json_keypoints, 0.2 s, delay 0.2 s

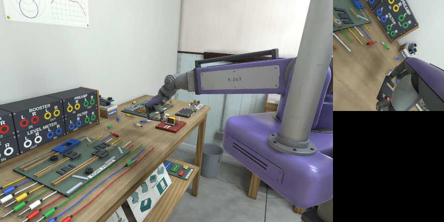R 610 235 94, 17 -20 -96, 74 67 -1, 29, tips 14 12 122, 16 79 123, 7 33 70, -8 28 65, -17 31 57. Base. Camera -312 568 466, 87 -37 -32, -38 -92 5
{"arm": {"points": [589.1, 260.0, 210.1, 592.1, 219.1, 94.7, 628.1, 251.9, 94.3], "thumb": [13.9, 12.3, 122.2], "index": [15.6, 79.2, 122.8], "middle": [6.7, 32.8, 70.0], "ring": [-8.0, 28.4, 64.7], "little": [-16.8, 31.2, 56.5]}, "base": [0.0, 0.0, 0.000]}

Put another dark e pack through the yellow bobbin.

{"arm": {"points": [638.6, 182.6, 194.7, 647.7, 145.8, 79.6, 672.8, 168.7, 79.3], "thumb": [14.8, 20.3, 121.2], "index": [16.6, 66.7, 121.9], "middle": [6.7, 32.3, 70.0], "ring": [-8.2, 28.4, 63.6], "little": [-16.2, 30.6, 57.7]}, "base": [0.0, 0.1, 0.000]}
